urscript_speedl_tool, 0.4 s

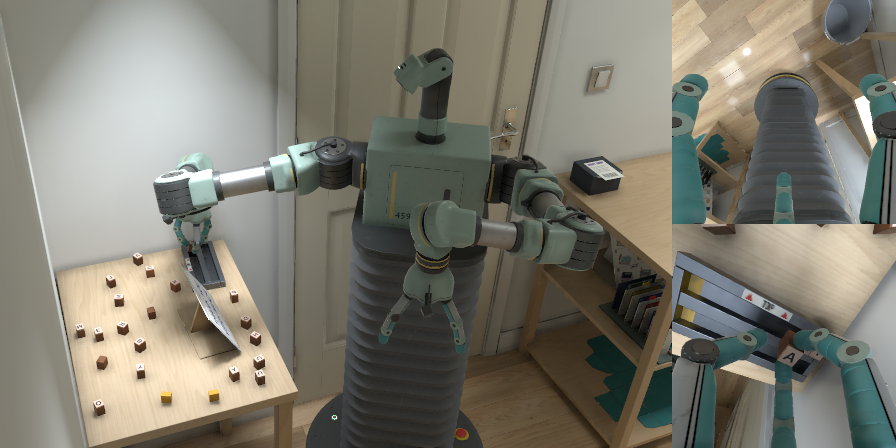R -347 1294 1797, -8 100 -2, -30 0 96, 27, tips 0 -26 146, 18 9 146, -16 9 147. L 203 1003 1144, 0 100 0, -93 0 -37, 142, tips 0 82 147, 71 -41 147, -71 -41 147. Base. Camera 1361, 2 56 83, 100 -4 0

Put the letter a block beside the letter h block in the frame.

speedl(in_tool([0.001, 0.001, 0.003, 0.00, 0.00, 0.00]), a=5) # right
rq_move(233) # right
set_thumb([0.000, 0.000, 0.000]) # right
set_index([0.000, 0.000, 0.000]) # right
set_middle([0.000, 0.000, 0.000]) # right
speedl(in_tool([0.000, 0.000, 0.000, 0.00, 0.00, 0.00]), a=5) # left
rq_move(0) # left
set_thumb([0.000, 0.000, 0.000]) # left
set_index([0.000, 0.000, 0.000]) # left
set_middle([0.000, 0.000, 0.000]) # left
set_base([0.000, 0.000, 0.000])
